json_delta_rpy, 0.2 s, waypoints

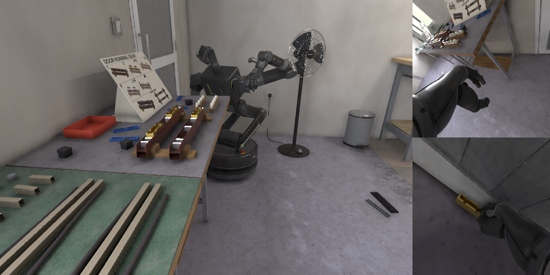R 303 -370 48, -2 4 -100, 50 -86 -5, 0, tips 33 78 95, 29 110 122, 5 40 64, -10 38 59, -22 38 55. L 351 400 856, 0 -1 -100, -98 18 0, 33, tips 15 -23 124, 24 -71 125, 6 -71 125, -10 -40 66, -22 -39 60. Base. Camera 1736 1179 1196, -71 -59 -38, -63 78 -3

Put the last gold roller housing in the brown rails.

{"right": {"position": {"x": 0.0, "y": 0.0, "z": -7.6}, "rotation": {"roll": -0.1, "pitch": 0.1, "yaw": 0.0}, "thumb": {"thumb_x": 0.1, "thumb_y": -0.1, "thumb_z": 0.0}, "index": {"index_x": 0.2, "index_y": 0.5, "index_z": 0.0}, "middle": {"middle_x": 0.0, "middle_y": 0.0, "middle_z": -0.1}, "ring": {"ring_x": 0.0, "ring_y": 0.0, "ring_z": 0.1}, "little": {"little_x": 0.4, "little_y": -0.6, "little_z": 0.6}}, "left": {"position": {"x": 0.0, "y": 0.0, "z": -0.1}, "rotation": {"roll": -0.1, "pitch": 0.0, "yaw": 0.0}, "thumb": {"thumb_x": -0.3, "thumb_y": 0.7, "thumb_z": 0.1}, "index": {"index_x": 0.0, "index_y": 0.1, "index_z": 0.0}, "middle": {"middle_x": 0.0, "middle_y": -0.7, "middle_z": 0.3}, "ring": {"ring_x": 0.0, "ring_y": 0.1, "ring_z": 0.0}, "little": {"little_x": 0.3, "little_y": 0.0, "little_z": -0.1}}}
